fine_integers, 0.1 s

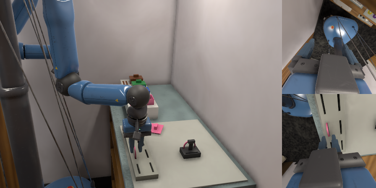R 262 -461 76, 4 13 -99, 97 -26 0, 20. L 165 209 64, 0 0 -100, 0 -100 0, 94. Base. Camera -62 -1143 617, 41 82 -40, 90 -44 2
26214,-46123,7576,-24203,-18622,-1732,2020,16538,20920,6429,-31415,-24,-18,9400,0,0,0

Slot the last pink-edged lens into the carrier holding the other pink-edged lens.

26217,-46122,7553,-24234,-18636,-1710,2020,16512,20940,6428,-31419,-23,-24,9400,0,1,-1
